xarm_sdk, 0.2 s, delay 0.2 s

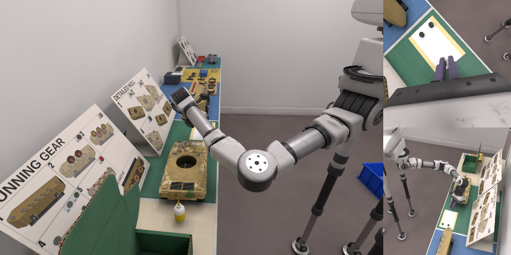R 707 -212 64, -28 -48 -83, -86 51 -1, 8. Camera 659 580 528, 10 -86 -50, -99 -9 -4
arm.set_servo_cartesian([707.0, -212.4, 63.6, -179.5, -34.2, -121.3])
arm.set_gripper_position(61)

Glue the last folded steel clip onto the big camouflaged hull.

arm.set_servo_cartesian([757.6, -127.3, 89.8, -179.5, -30.3, -94.1])
arm.set_gripper_position(0)
